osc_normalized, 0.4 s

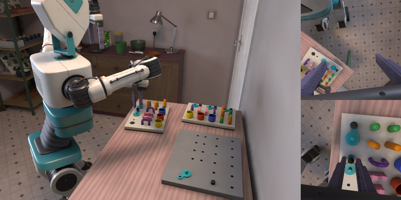R 444 3 864, 0 0 -100, 66 -75 0, 25. L 309 209 1214, 0 0 -100, 0 100 0, 128. Camera -212 -1112 1555, 50 74 -45, 83 -56 0

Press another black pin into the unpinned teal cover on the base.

[0.002, 0.000, -0.017, -0.002, 0.008, 0.003, 1.00, 0.000, 0.000, 0.000, 0.000, 0.000, 0.000, -1.00]
